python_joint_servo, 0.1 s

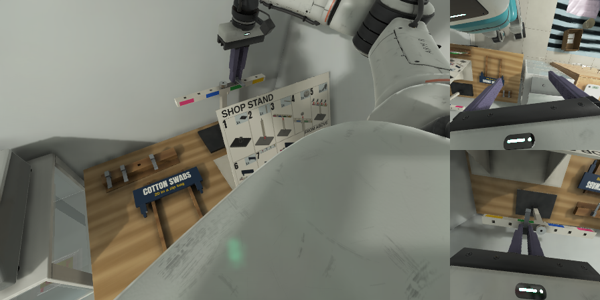R joints 103 68 -96 76 -91 88 -155, 522 -513 245, 17 -5 -98, 30 95 0, 13. L joints 153 39 -112 104 140 -100 60, 329 174 462, 0 0 -100, 0 100 0, 128. Torso joints 389. Base. Head -46 50. Camera 124 -55 574, 45 -46 -76, -72 -70 0
right.servo_j([1.803, 1.186, -1.684, 1.325, -1.585, 1.533, -2.705])
right.gripper.move(0.013)
left.servo_j([2.664, 0.684, -1.946, 1.821, 2.444, -1.743, 1.052])
left.gripper.move(0.128)
torso.move(0.389)
base.move(0.000, 0.000, 0.000)
head.move(-0.797, 0.867)

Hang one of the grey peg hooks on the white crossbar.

right.servo_j([1.828, 1.187, -1.737, 1.329, -1.569, 1.505, -2.703])
right.gripper.move(0.000)
left.servo_j([2.665, 0.682, -1.946, 1.818, 2.445, -1.745, 1.051])
torso.move(0.388)
